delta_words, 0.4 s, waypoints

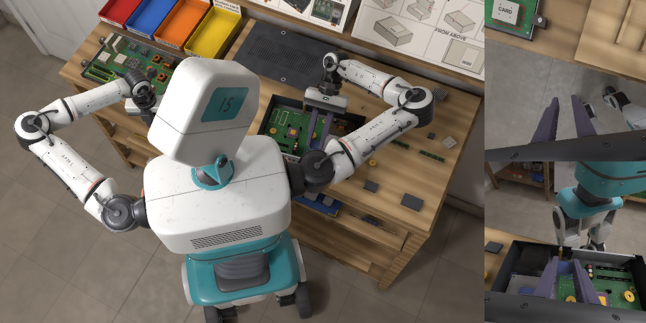R 95 1362 726, -25 71 -66, -93 0 36, 29. L -402 1341 793, 0 100 -1, 100 0 -7, 26. Base. Camera 1448, -9 89 44, 100 10 0

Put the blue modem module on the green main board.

R left 3 down 2 near 4 ccw 18 close 29 L right 0
